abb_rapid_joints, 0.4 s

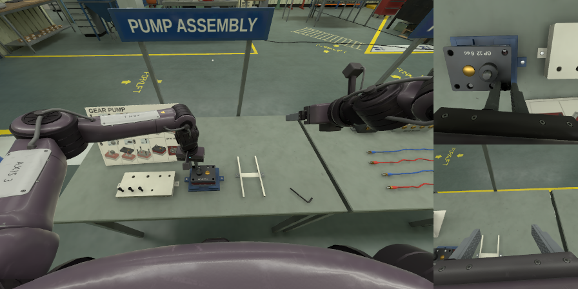R joints 120 87 -94 136 -75 -12 -46, 477 -298 366, 70 6 -71, 8 -100 0, 92. L joints 86 25 -103 91 -75 -4 149, 476 91 84, 0 1 -100, 11 99 1, 18. Torso joints 848. Base. Camera 131 -5 673, 62 -2 -78, -4 -100 0
T_ROB_R: MoveAbsJ [120.1,87.4,-93.5,136.1,-75.1,-11.5,-46.3], vmax, fine, tool0;
T_ROB_R: g_MoveTo 91.8;
T_ROB_L: MoveAbsJ [85.8,25.4,-103.2,90.7,-75.3,-4.2,148.7], vmax, fine, tool0;
T_ROB_L: g_MoveTo 17.8;
Set_torso [848.4];
Set_base [0.0,0.0,0.0];

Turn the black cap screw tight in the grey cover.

T_ROB_L: MoveAbsJ [85.8,25.5,-103.1,91.3,-75.2,-4.7,149.2], vmax, fine, tool0;
T_ROB_L: g_MoveTo 0.0;
Set_base [-0.1,0.0,0.0];
